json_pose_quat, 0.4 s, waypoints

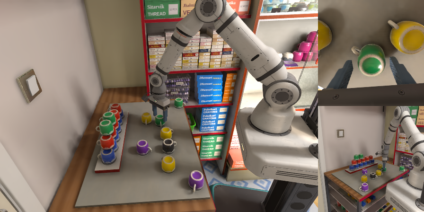R 553 -99 862, 0 0 -100, 82 -58 0, 68. Base. Camera 366 706 1441, 20 -83 -53, -98 -21 -4
{"arm": {"position": [0.553, -0.099, 0.862], "rotation": [0.001, -0.888, -0.460, 0.001], "gripper": 0.068}, "base": [0.000, 0.000, 0.000]}

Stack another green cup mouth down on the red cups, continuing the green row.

{"arm": {"position": [0.554, -0.099, 0.851], "rotation": [0.001, -0.888, -0.460, 0.000]}}
